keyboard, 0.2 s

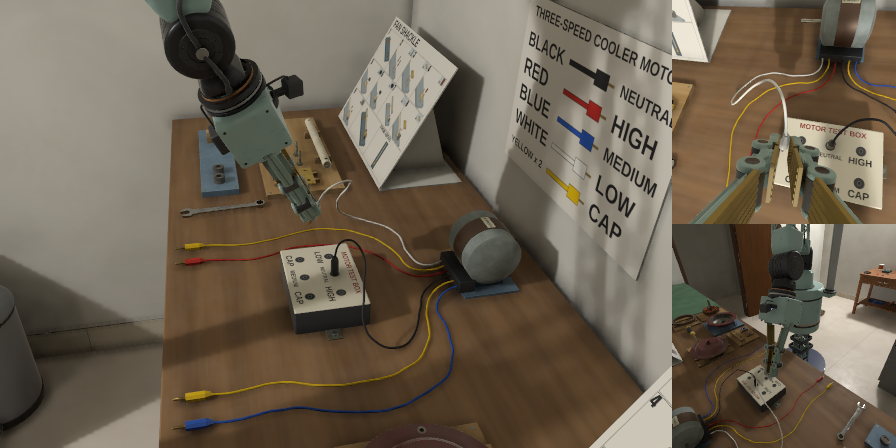R -47 503 852, 36 89 29, 28 19 -94, 11. Camera 651, 0 54 84, 100 -1 0

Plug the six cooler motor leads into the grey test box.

> d12 f15 s5 k2 q1 l7 x11
